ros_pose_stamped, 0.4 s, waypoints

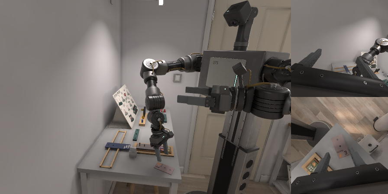R 451 -1 73, -17 23 -96, 86 51 -2, 61. L 519 207 470, 68 -73 -7, -73 -68 1, 110. Base. Camera 813 582 593, -37 -88 -29, -93 37 5
right_pose: {position: {x: 0.4513, y: -0.0007, z: 0.0727}, orientation: {x: -0.491, y: -0.859, z: -0.061, w: 0.131}}
right_gripper: {position: 0.0610}
left_pose: {position: {x: 0.5186, y: 0.2072, z: 0.4705}, orientation: {x: 0.672, y: -0.289, z: 0.623, w: 0.277}}
left_gripper: {position: 0.1100}
base: {forward: 0.0000, left: 0.0000, turn_left: 0.000}

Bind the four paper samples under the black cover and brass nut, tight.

right_pose: {position: {x: 0.4479, y: 0.0104, z: 0.0132}, orientation: {x: -0.416, y: -0.894, z: -0.068, w: 0.150}}
left_pose: {position: {x: 0.5186, y: 0.2073, z: 0.4705}, orientation: {x: 0.672, y: -0.289, z: 0.623, w: 0.277}}
